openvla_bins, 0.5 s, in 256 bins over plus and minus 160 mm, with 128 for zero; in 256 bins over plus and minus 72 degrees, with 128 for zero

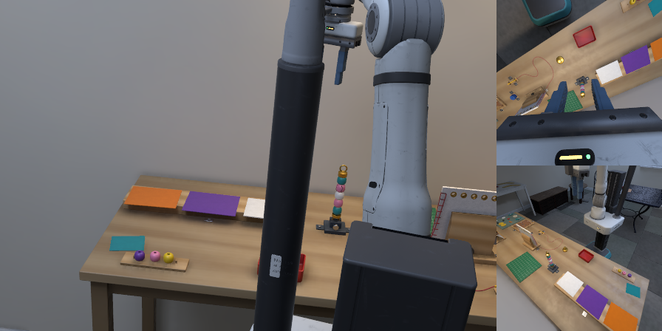R 172 -193 1245, -7 91 40, -87 -25 42, 39. Camera 1588, 7 -92 -40

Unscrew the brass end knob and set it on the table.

152 173 206 123 203 160 91
